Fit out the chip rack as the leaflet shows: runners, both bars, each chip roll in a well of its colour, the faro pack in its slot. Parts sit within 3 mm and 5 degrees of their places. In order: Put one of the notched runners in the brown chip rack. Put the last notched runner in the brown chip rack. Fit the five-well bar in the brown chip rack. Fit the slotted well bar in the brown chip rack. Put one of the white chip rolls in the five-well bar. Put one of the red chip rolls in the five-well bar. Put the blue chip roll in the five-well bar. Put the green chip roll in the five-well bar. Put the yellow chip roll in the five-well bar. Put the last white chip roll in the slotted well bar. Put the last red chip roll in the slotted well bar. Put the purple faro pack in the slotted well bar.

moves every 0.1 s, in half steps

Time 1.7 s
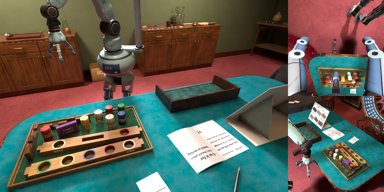C531 R370576502500600500599500484142t500418647i571541647m429541647e414462555

hold
R499508502
R501522504e500522500
R501538502e504542501
R501548502e504554501
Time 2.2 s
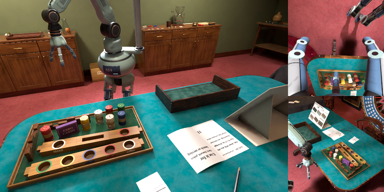C531 R370582502500600500599500484142t500418647i571541647m429541647e414466555

R500544500e502550501
R499542496500500500500e502546501
R499540496e502544501
R500530500e505540505
R500516500e507528506
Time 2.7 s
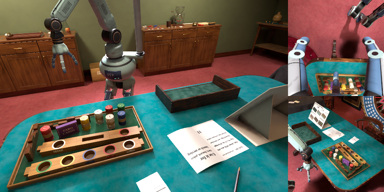C531 R370593502500600500599500484142t500418647i571541647m429541647e415479555

hold
hold
hold
hold
hold
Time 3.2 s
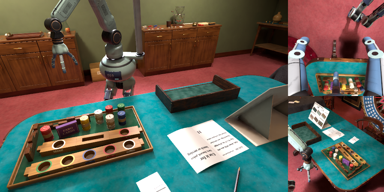C531 R370593502500600500599500484142t500418647i571541647m429541647e416480556

B503501504
B510503514
B518506527
B527510539
B535513550
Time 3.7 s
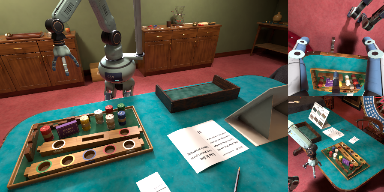C531 R380593487500600500600500493142t500418647i571541647m429541647e419480547

B541515559
B545517567
B548519572
B551520574
B551521575
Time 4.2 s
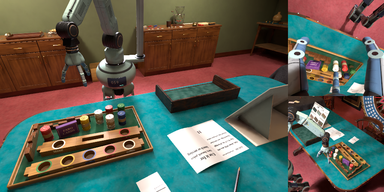C531 R410593453500600500599500517142t500418647i571541647m429541647e436480519

B550520574
B548519571
B543517564
B538515557
B531511547
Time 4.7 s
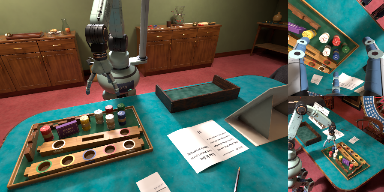C531 R454593424500600500590500543142t500418647i571541647m429541647e459480496

B524508536
B516505523
B508503511
hold
hold
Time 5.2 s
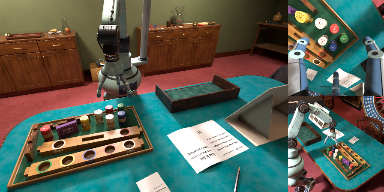C531 R465593420500600500588500548142t500418647i571541647m429541647e467480490

hold
hold
hold
hold
hold
E488502
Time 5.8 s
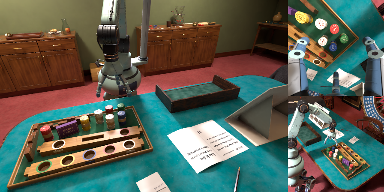C531 R465593420500600500588500548142t500418647i571541647m429541647e467480490

E463505
E431510
E399514
E374518
E359519
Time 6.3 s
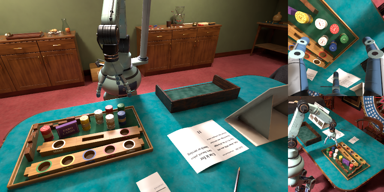C531 R465593420500600500588500548142t500418647i571541647m429541647e467480490

E358520
E369518
E393515
E426510
hold
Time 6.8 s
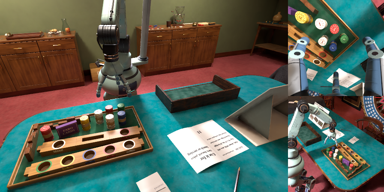C531 R465593420500600500588500548142t500418647i571541647m429541647e467480490

hold
hold
hold
hold
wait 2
R486504498500512500500t500511500i491495500m509495500
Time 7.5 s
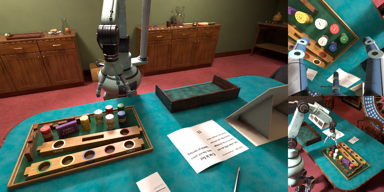C531 R464593420500600500588500547142t500418647i571541647m429541647e467480490

R471508495500524500500t500512500i490494500m510494500
R454512491500538500500t500511500i490495500m510495500
R438516490500550500500t500507499i491495499m509495499
R423522487500562500500t500506500i491495500m509495500
R410524485500572500500t500505500i491494500m509494500
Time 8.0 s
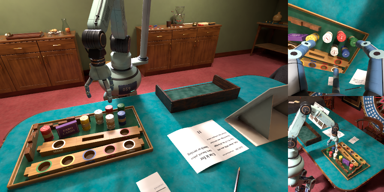C531 R448598417501600500600499503112t500434647i554532647m446532647e463482485

R402526484500580502500t500506500i490494500m510494500
R400528484500582502500t500507500i490494500m510494500
R400528484500582502500t500508500i490495500m510495500
R400526484500580502500t500508500i490494500m510494500
R404526484498578502500t500508500i490494500m510494500
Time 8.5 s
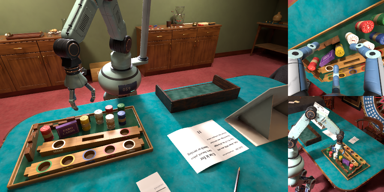C531 R421605412501600501574500433083t500445647i540523647m460523647e451489475

R410524485498574502500t500508500i496497500m504497500
R425520488500562502500t500508500i495497500m505497500
R438518490500550502500t500511500
R454514493498536502500t500502500i495497499m505497499
R471508495498524500500t500510498i484491496m516491496
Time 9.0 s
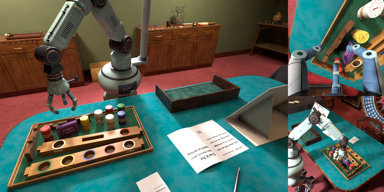C531 R404610409500600500534500406064t500456647i533519646m467519646e441496469

R485502496498514500500t500503499i496498499m504498499
Rt500514497i488493496m512493496
Rt500501501i508505502m492505502
Rt500499501
hold
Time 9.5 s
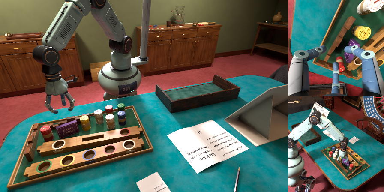C531 R402610409500600499530499405057t500462646i531518646m469518646e440496469

R500502500
R499516496
R499534494502498500500
R499550494
R500560498
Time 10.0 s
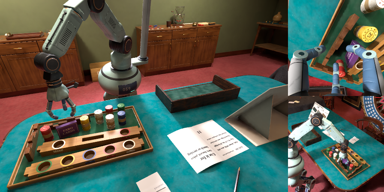C531 R402618408500600501531500405062t500461646i534519647m466519647e438500465

R500558500
R500550500
R500538500
R500528500
hold
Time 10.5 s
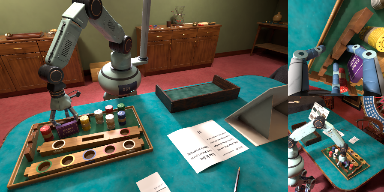C531 R402629408500600501531500405062t500461646i534519647m466519647e436506461

R500504500
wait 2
Rt500509500i491495500m509495500
Rt500508503i494496502m506496502
Rt500508503i494496502m506496502
Rt500508503i493496501m507496501
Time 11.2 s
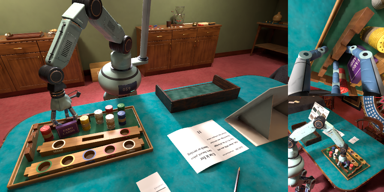C531 R402629408500600500531500405048t500469649i528516648m472516648e436507460

Rt500511501i491495500m509495500
Rt500513499i490494499m510495499
Rt500515497i490494498m510494498
Rt500513497
Rt500516496i492495498m507495498
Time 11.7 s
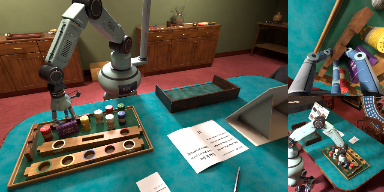C531 R402629408500600500531500405022t500483649i517511648m483511648e436507460

Rt500516495i490492496m509492497
Rt500519493i490489496m509490496
Rt500522489i491486494m509486495
R500496500t500525486i492482493m509483493
R500472500t500525485m508482492
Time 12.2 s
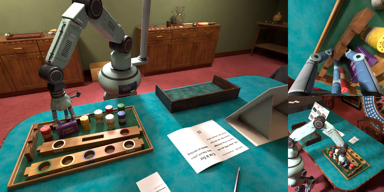C531 R402629408500600500531500405018t500486650i513512648m486512648e436506461

R502444500
R507426503500502500500
R513424506500504500500
R533432515500510500500
R555444525500518500500
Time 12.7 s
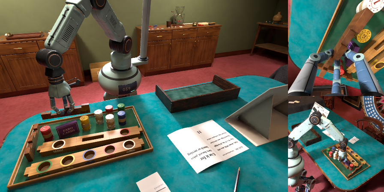C531 R406611410500600500527500404017t500486649i513512648m486512648e442496469

R579460534500526500500
R594476539500530500500
R601490544500532498500
R603496546502532498500
R603498546502534498500
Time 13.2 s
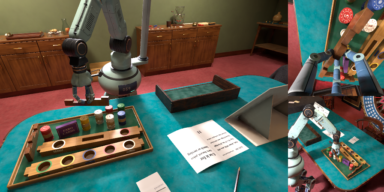C531 R431605421500600499500499400017t500486649i513512648m487511647e455485481

R603500544500534498500
R603500544500532498500
R601500544502532498500
R603500546502532498500
R603500546500532498500
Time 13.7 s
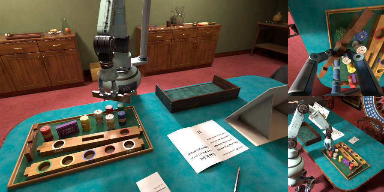C531 R456605432500600499472499404017t500486649i513512648m487511647e466479492

R601500544500534498500
R603500544500534498500
R603500544500532498500
R605500545502532498500
R605500543502532498500
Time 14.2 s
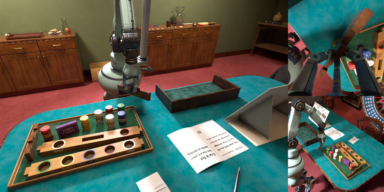C531 R486605446499600499441499419017t500486649i513512648m487511647e472476501

R603500544500532498500
R603500544499534496500
R605500543499534496500
R607500543502532498500
R605502543502532498500
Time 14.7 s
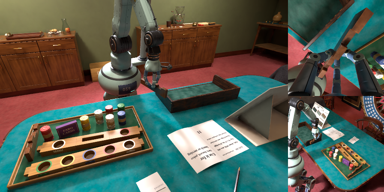C531 R514605458500600498419499441017t500486649i513512648m487511647e478477503

R605506543500534498500
R601512544499532496500
R589526538501528496500
R572542531502522498500
R548556518500514498500
